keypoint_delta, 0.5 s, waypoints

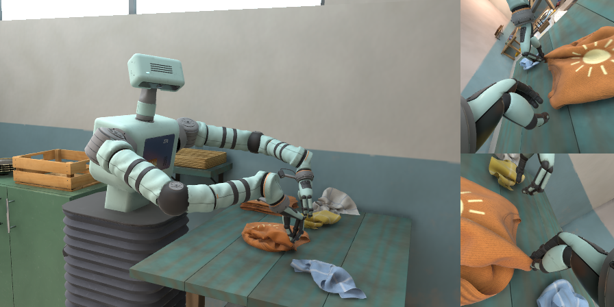R 207 473 1273, 1 100 -5, 96 0 28, 0, tips 11 38 104, 19 43 106, 3 37 104. L 274 442 1441, 8 100 0, -7 0 100, 19, tips 13 -25 103, 18 -56 105, 3 -57 105. Base. Camera 1324, 0 16 99, 100 -3 0

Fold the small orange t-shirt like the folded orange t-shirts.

R500500500t507536476i495473483m502489492 L493544480502499509503499494t500505501i500498501m500499500 B500500500
